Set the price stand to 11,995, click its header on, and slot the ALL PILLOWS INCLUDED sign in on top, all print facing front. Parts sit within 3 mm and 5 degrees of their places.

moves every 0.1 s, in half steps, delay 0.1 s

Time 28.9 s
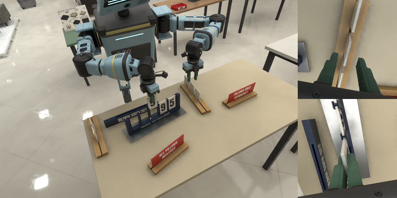C542 R486664423501600500550500413004e411609440 L549673474500600499596500529034e595614537

R500564500
R500556500
R500544500
R500530500
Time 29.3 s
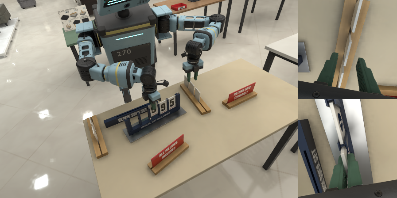C542 R486676422501600500550500413004e411615441 L549673474500600499596500529034e595614537

R500516500
R500506500
hold
hold
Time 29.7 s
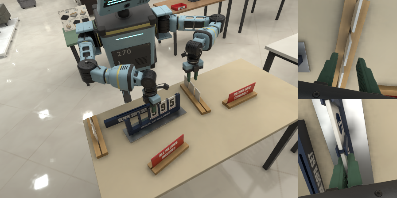C542 R486679422501600500550499413004e411616441 L549673474500600499596500529034e595614537

R500504500499500502524
hold
R500502500500500500500
hold
